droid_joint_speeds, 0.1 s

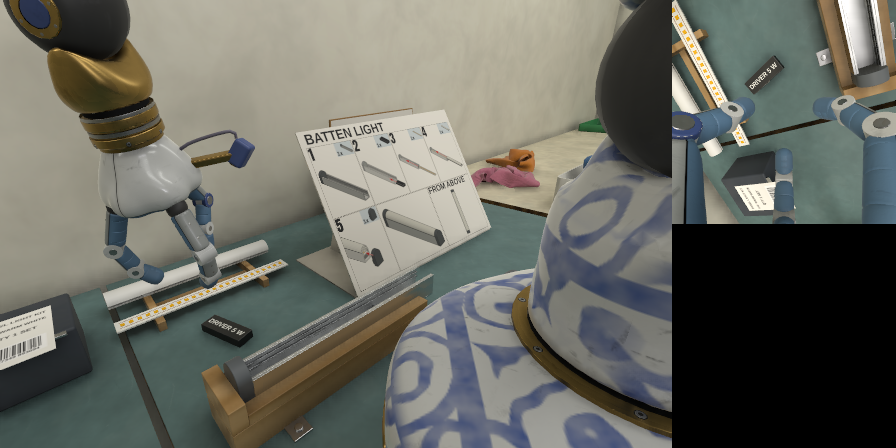R joints -5 25 -11 117 -15 39 -82, 461 -90 164, 0 -24 -97, 3 97 -24, 59, tips 0 -38 147, 32 19 146, -32 19 146. Torso joints 584. Base. Camera 218 228 351, 19 -90 -38, -98 -19 -5

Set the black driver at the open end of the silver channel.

[0.88, 0.61, 0.35, -0.30, 0.77, -0.34, -0.44, 0.59, 0.000, 0.000, 0.000, 0.000, 0.000, 0.000, 0.000, 0.000, 0.000, 0.001, 0.000, 0.000, 0.00]
